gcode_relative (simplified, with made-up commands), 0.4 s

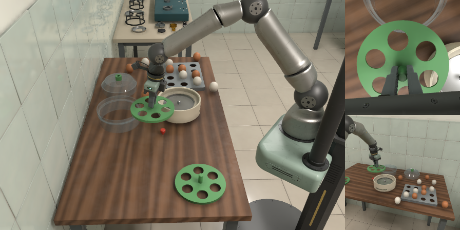R 558 296 145, 13 5 -99, 34 -94 0, 15. Base. Camera -155 1086 872, 49 -64 -60, -79 -61 0

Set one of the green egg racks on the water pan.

G91 G1 X-3.1 Y-91.7 Z4.2 A-0.1 B0.1 C-6.6 S11.0
